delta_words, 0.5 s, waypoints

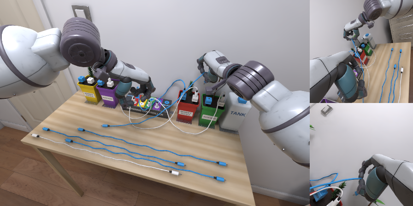R 227 304 564, 5 77 64, -20 -62 76, 0, tips 26 48 134, 34 66 136, 9 56 79. L -56 333 390, 0 100 0, -81 0 -58, 13, tips 24 -35 133, 26 -82 135, 9 -54 93. Base. Camera 578, 1 65 76, 100 -2 0

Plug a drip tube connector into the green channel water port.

R up 3 tipaway 0t499512494i497489493m500500500 L right 0 tipaway 0 close 1t500500500i500500501m500500500 B500500500
